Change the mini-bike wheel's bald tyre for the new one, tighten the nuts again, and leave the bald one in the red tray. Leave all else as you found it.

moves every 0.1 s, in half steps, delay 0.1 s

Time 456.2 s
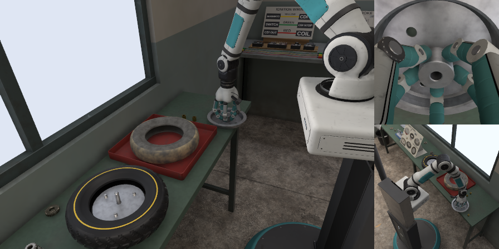C531 R533645513500600500417500556031t500477646i522494646m515519646r486520646l477492646e562492474

R501484498i472507482m481477481r518474480l529512482
R500468500
R501450498
R501434498500496500500t500523486i470508479m479476479r519472478l531512479
R498416493500490500500t500525484i467509476m477473475r521470474l534513475
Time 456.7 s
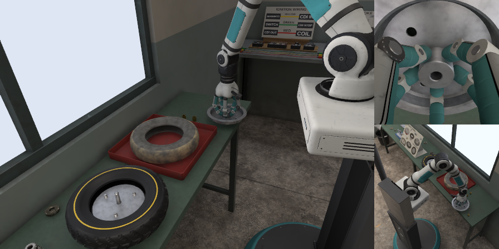C531 R533638513500600500417500555031t500477646i522493646m515519646r486520646l476492646e564489471

R492406486500486500500t500528482i464510472m475470472r523467470l537514472
R482406469500482500500t500529481i462510471m475469470r524466468l539515470
R470410454500480500500
R458426437500478500500l538515470
R448446424500480500500
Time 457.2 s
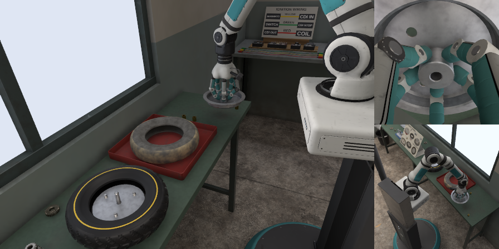C531 R528615505500600501409500542031t500478646i521494645m514519646r486520646l477492646e571476457

R443470416498480499500
R440486410498480499500
R440494410500480500500
R440496410499478502500
R440498410497478501500
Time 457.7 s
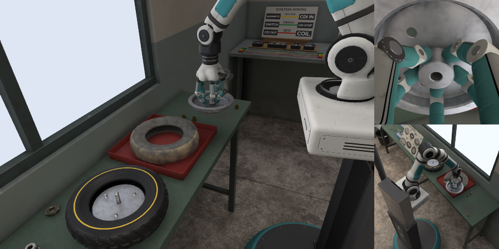C531 R512609482501600501403500524031t500478646i521494645m514519646r486520646l477492646e569472444

R438498410497480501500
R438498410499480502500
R440496410499480502500
R440496410500480500500
R438496412498480499500
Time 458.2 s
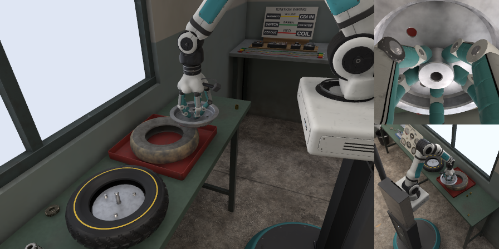C531 R495609458500600501400500505031t500478646i521494645m514519646r486520646l477492646e563473435

R440498412497478501500
R440498412499478502500i463508472m474469470l538516470
R440498410499480502500
R440496410497480501500
R440496412497480501500
